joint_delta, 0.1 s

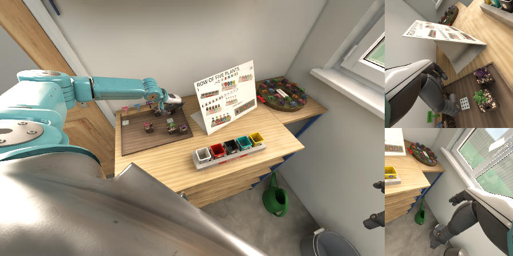R joints 25 50 -16 144 35 -113 61, 369 -291 293, 0 0 -100, 95 -31 0, 96, tips 15 -12 123, 21 106 124, 4 106 125. L joints 58 69 -81 94 53 -36 19, 488 406 126, 3 17 -98, -95 32 3, 28, tips 16 -17 107, 17 -77 107, 6 -43 74. Torso joints 465. Base. Head 32 52. Camera 90 40 656, 53 33 -78, 53 -85 0

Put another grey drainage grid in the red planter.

Rt500500500i500500500 L513500470396730587190499t500500500i500500500m500500500 B500500500 E500500
